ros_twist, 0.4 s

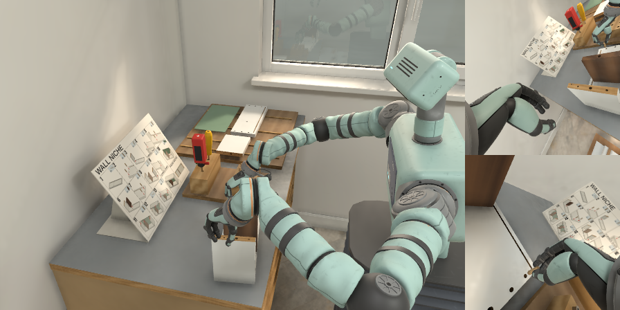R 568 -103 62, 0 0 -100, 92 40 0, 2, tips 13 32 104, 21 46 106, 5 46 105. L 498 296 264, 0 0 -100, -94 34 0, 20, tips 12 -23 104, 20 -55 105, 6 -56 106. Base. Camera 296 938 912, 22 -82 -52, -97 -25 -2

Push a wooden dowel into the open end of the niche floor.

right_twist: {linear: {x: -0.002, y: 0.000, z: -0.006}, angular: {x: 0.01, y: -0.02, z: 0.00}}
right_gripper: {position: 0.000}
right_thumb: {thumb_x: -0.001, thumb_y: -0.004, thumb_z: 0.002}
right_index: {index_x: 0.000, index_y: 0.000, index_z: 0.000}
right_middle: {middle_x: 0.000, middle_y: 0.000, middle_z: 0.000}
left_twist: {linear: {x: 0.000, y: 0.000, z: 0.000}, angular: {x: 0.00, y: 0.00, z: 0.00}}
left_gripper: {position: 0.021}
left_thumb: {thumb_x: 0.000, thumb_y: 0.000, thumb_z: 0.000}
left_index: {index_x: 0.000, index_y: 0.000, index_z: 0.000}
left_middle: {middle_x: 0.000, middle_y: 0.000, middle_z: 0.000}
cmd_vel: {linear: {x: 0.000, y: 0.000}, angular: {z: 0.000}}
